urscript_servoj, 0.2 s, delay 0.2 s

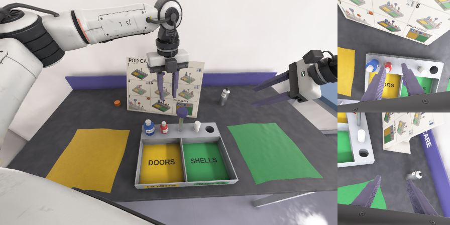R joints 106 44 -108 74 -57 56 -72, 632 -195 220, 31 49 -81, 94 -4 34, 68. L joints 104 29 -94 82 -78 94 88, 520 150 225, 0 0 -100, 58 -82 0, 41. Torso joints 383. Base. Head 18 46. Camera 147 25 533, 66 21 -72, 31 -95 0
servoj([1.8442, 0.7750, -1.8881, 1.2979, -0.9909, 0.9803, -1.2637]) # right
rq_move(120) # right
servoj([1.8230, 0.5071, -1.6474, 1.4242, -1.3627, 1.6490, 1.5331]) # left
rq_move(172) # left
set_torso([0.383])
set_base([0.000, 0.000, 0.0000])
set_head([0.3132, 0.8034])

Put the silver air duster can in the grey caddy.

servoj([1.7978, 0.6913, -1.9165, 1.2340, -1.0235, 0.7794, -0.9723]) # right
set_base([0.000, 0.000, 0.0001])
